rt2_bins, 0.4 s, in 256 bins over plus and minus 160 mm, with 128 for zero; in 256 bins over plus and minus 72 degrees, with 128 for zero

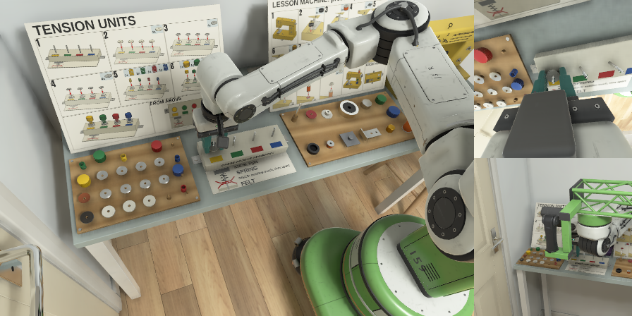R 563 -396 45, 0 0 -100, -100 -4 0, 27. Base. Camera 722 42 704, -26 -49 -83, -95 30 12

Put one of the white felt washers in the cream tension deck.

0 128 128 121 128 128 129 141 128 128 128
